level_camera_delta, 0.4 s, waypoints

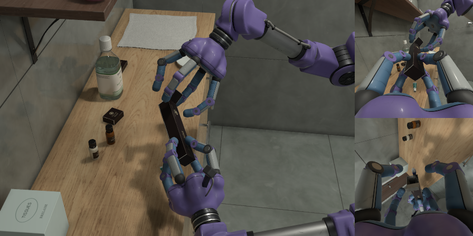R -14 670 909, -63 65 -43, 74 35 -57, 86, tips 0 -52 179, 52 0 179, 0 53 179, -53 0 179. L 5 705 755, -26 -19 95, 79 -60 10, 27, tips 0 25 179, 25 0 180, 0 -21 179, -26 0 179. Camera 873, 0 63 78, 100 0 0

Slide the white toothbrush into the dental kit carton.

R508493513451505462501t500500500i501500500m500500500r500500500 L500500500500500500485t501490495i486502493m500507497r510502495
